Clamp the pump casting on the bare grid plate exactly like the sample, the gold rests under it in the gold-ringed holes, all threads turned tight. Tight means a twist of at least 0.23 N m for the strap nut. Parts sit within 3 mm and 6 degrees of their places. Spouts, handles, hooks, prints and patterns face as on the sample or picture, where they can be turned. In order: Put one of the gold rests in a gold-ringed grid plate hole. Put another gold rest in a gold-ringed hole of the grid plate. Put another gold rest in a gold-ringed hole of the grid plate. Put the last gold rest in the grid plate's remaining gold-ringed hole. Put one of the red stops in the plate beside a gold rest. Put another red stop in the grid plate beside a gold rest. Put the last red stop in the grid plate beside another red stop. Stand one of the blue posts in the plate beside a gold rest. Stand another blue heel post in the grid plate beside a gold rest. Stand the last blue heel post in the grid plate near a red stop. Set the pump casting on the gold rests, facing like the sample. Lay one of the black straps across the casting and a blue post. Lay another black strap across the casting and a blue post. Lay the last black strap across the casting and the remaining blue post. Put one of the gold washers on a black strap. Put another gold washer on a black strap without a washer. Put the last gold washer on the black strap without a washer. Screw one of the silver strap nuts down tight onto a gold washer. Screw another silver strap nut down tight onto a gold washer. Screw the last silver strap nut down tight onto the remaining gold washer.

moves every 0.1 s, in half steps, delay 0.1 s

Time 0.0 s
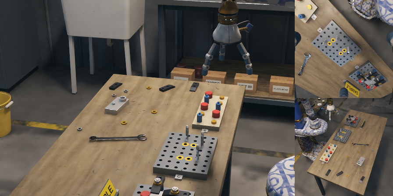C526 R561654617499600500500500400142t500418647i571541647m429541647e640608603

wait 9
R500498502
R501484512500508500500t500506500i495497500m505497500
R499470524500516500500t500512500i490494500m510494500
R498474536500520500500t500511500i490494500m510494500
R498484546500520500500t500509499i491495499m509495499
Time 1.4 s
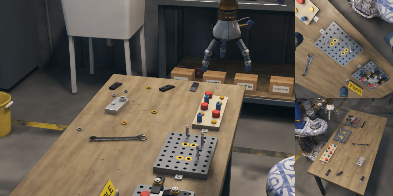C526 R561651620499600500494500400136t500424647i566538647m434538647e639608602

R500492550500522500500t500506500i491495500m509495500
R500498552500524500500t500505500i490495500m510495500
R498500552502524500500t500506500i490494500m510494500
R497500554502526500500t500507500i490494500m510494500
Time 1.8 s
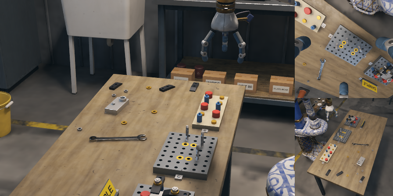C526 R561649631499600499477499403111t500434647i554531647m446531647e634608602

R498500552502526500500t500508500i490494500m510494500
R498506552500526500500t500508500i490494500m510494500
R498516548500528498500t500508500i490494496m510494496
R500524546502528498500t500508500i490494492m510494492
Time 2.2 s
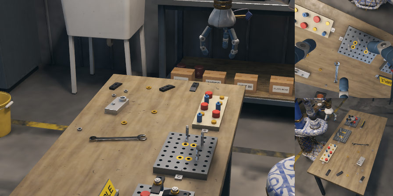C526 R560649642499600499458499409087t500443647i542524647m458524647e632610610

R499530540502528500500t500509500i490494488m510494488
R500538534500530500500t500509498i490494489m510494489
R498542530500530500500t500511493i490495493m510495493e498502504
R499546524502528500500t500512489i491495497m509495497
